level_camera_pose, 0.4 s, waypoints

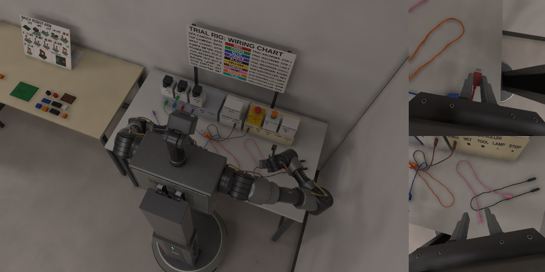R 326 1665 723, -2 93 37, 100 0 6, 36. L -24 1799 779, 44 87 -24, -48 0 -88, 17. Base. Camera 1874, -1 88 48, 100 1 0
R582916431498593537600500506036 L494950445544587476452500412017 B500500500

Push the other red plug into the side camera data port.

L485919468550587498495501400000
